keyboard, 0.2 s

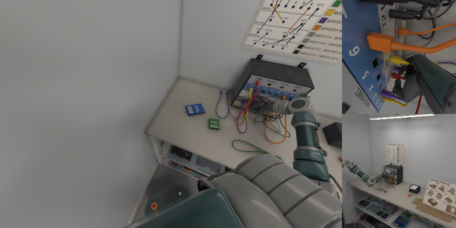R 445 510 466, -56 9 83, 11 99 -3, 4, tips 18 32 106, 18 59 107, 7 43 72, -10 41 63, -22 40 57. Base. Camera 633, 0 82 58, 100 0 0

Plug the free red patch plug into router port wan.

> a1 s4 i1 e3 l1 thumb 0 1 0 index 1 -6 0 middle -1 1 3 ring 0 -1 4 little 0 -1 2
